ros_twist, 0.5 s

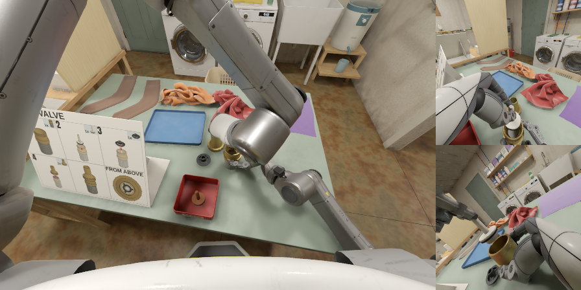R 464 -71 77, 25 92 -31, 97 -26 0, 56, tips 13 18 134, 25 90 138, 7 92 135, -11 46 61. L 469 -61 194, 41 -29 -87, -60 -80 -1, 0, tips 17 -38 134, 18 -61 136, 7 -48 68, -11 -46 61. Camera 127 -6 593, 59 -1 -80, -3 -100 0

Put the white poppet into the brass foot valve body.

right_twist: {linear: {x: 0.001, y: 0.001, z: 0.000}, angular: {x: 0.00, y: 0.00, z: 0.00}}
right_gripper: {position: 0.041}
right_thumb: {thumb_x: 0.000, thumb_y: 0.000, thumb_z: 0.000}
right_index: {index_x: 0.000, index_y: 0.000, index_z: 0.000}
right_middle: {middle_x: 0.000, middle_y: 0.000, middle_z: 0.000}
right_ring: {ring_x: 0.000, ring_y: 0.000, ring_z: 0.000}
left_twist: {linear: {x: -0.001, y: -0.004, z: -0.007}, angular: {x: 0.00, y: 0.00, z: -0.01}}
left_gripper: {position: 0.000}
left_thumb: {thumb_x: 0.000, thumb_y: 0.000, thumb_z: 0.000}
left_index: {index_x: 0.000, index_y: 0.000, index_z: 0.000}
left_middle: {middle_x: 0.000, middle_y: 0.000, middle_z: 0.000}
left_ring: {ring_x: 0.000, ring_y: 0.000, ring_z: 0.000}
